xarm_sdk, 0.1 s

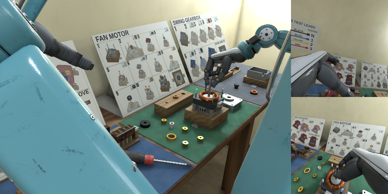R 428 -233 137, -3 57 -82, 100 5 0, 0, tips 15 36 125, 17 58 126, 6 45 63. L 357 351 372, 32 -80 -50, -95 -30 -13, 96, tips 15 12 123, 21 -106 124, 4 -106 125. Base. Camera 6 528 484, 62 -65 -43, -72 -69 2
right.set_servo_cartesian([427.6, -232.9, 136.9, 179.9, -34.9, 92.8])
right.set_gripper_position(1)
right.move_thumb(15.3, 36.5, 124.6)
right.move_index(16.6, 58.4, 125.5)
right.move_middle(6.5, 44.9, 62.8)
left.set_servo_cartesian([357.1, 351.4, 372.5, -165.8, -59.0, -84.6])
left.set_gripper_position(850)
left.move_thumb(15.1, 11.9, 123.1)
left.move_index(21.2, -105.6, 124.3)
left.move_middle(4.1, -106.1, 125.3)
base.move(0.0, 0.0, 0.0)

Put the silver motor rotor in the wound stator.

right.set_servo_cartesian([427.6, -233.1, 136.9, 179.9, -34.8, 92.9])
right.set_gripper_position(38)
right.move_thumb(15.3, 32.4, 124.6)
right.move_index(15.5, 62.4, 125.6)
right.move_middle(6.5, 44.4, 64.8)
base.move(0.0, -0.2, 0.0)
